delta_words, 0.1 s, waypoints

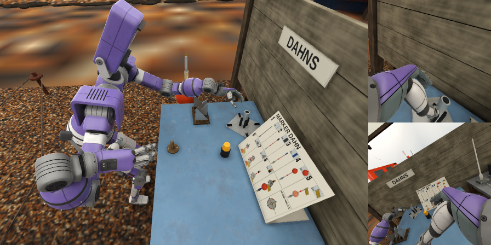R -159 452 358, 24 47 85, 96 0 -27, 96, tips 15 -12 123, 21 106 124, 4 106 125, -13 107 122. L 323 706 870, 58 61 -54, -68 0 -74, 56, tips 15 -11 125, 23 -82 126, 6 -82 126, -10 -40 66. Base. Camera 1658, -1 71 71, 100 2 0

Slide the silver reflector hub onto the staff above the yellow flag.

R right 0 tipaway 0t500500500i500500500r500500500 L right 10 down 10 near 10 open 1t500500500i500500500r500500500 B500500500
